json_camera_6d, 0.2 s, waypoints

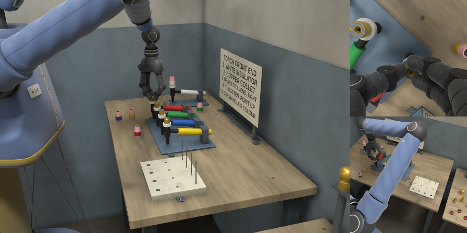R -97 -94 1513, 2 93 37, -80 -21 57, 3, tips 0 -14 176, 15 6 176, -15 15 177. Base. Camera 611, -2 -93 -37
{"arm": {"position": [-0.097, -0.094, 1.513], "rotation": [-0.604, 0.303, -0.737, -0.797, -0.212, 0.566], "gripper": 0.003, "thumb": [0.000, -0.014, 0.176], "index": [0.015, 0.006, 0.176], "middle": [-0.015, 0.015, 0.177]}, "base": [0.000, 0.000, 0.000]}

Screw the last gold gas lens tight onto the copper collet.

{"arm": {"position": [-0.097, -0.094, 1.513], "rotation": [-0.605, 0.303, -0.736, -0.796, -0.214, 0.566], "gripper": 0.000, "thumb": [0.000, 0.017, 0.158], "index": [0.015, -0.010, 0.168], "middle": [-0.015, -0.010, 0.166]}, "base": [0.000, 0.000, 0.000]}
